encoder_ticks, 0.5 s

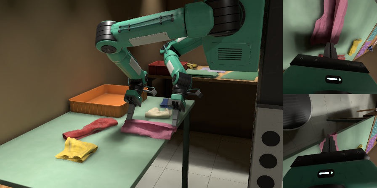R joints 62 18 -118 123 -154 48 127, 262 89 53, 0 57 -82, 0 82 57, 2. L joints 82 5 -123 91 79 -91 -88, 481 83 52, 1 57 -82, 0 82 57, 2. Torso joints 743. Base. Camera -22 1191 489, 36 -90 -26, -93 -37 -1
2756,2253,707,3451,300,2595,3489,2,2976,2109,643,3085,2952,1011,1043,2,743,0,0,2048

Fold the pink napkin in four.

2675,2314,745,3426,249,2530,3419,3,2948,2063,620,3017,2955,981,1034,3,742,0,0,2048
